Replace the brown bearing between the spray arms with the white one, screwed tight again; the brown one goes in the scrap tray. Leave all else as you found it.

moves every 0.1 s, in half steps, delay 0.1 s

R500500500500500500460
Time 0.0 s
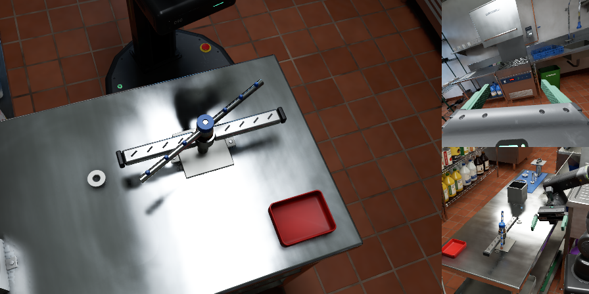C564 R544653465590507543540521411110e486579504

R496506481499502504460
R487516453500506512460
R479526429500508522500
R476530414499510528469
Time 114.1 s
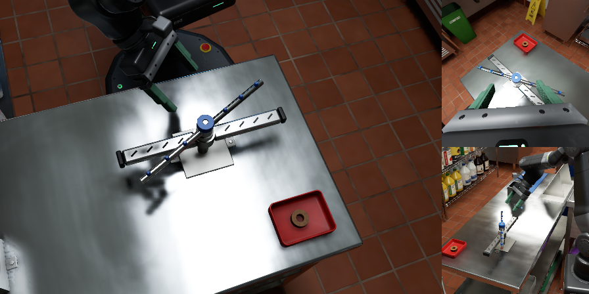C564 R494686368560577476463500407090e482585454

hold
hold
hold
hold
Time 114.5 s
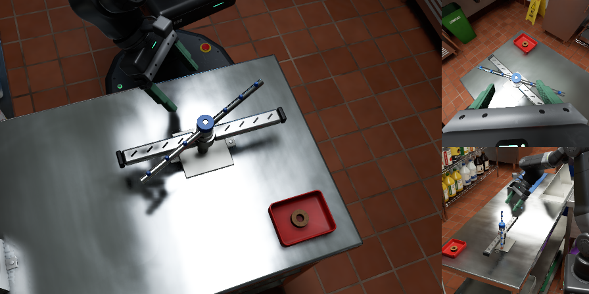C564 R494686368560577476463500407090e482585454

hold
hold
hold
hold
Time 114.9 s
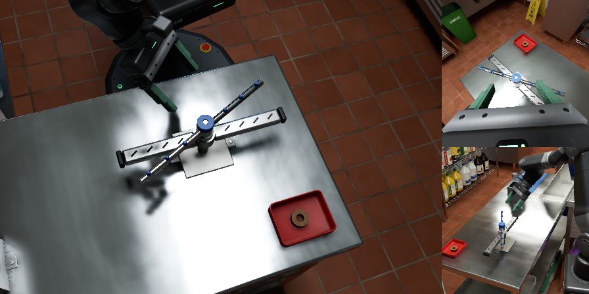C564 R494686368560577476463500407090e482585454

done
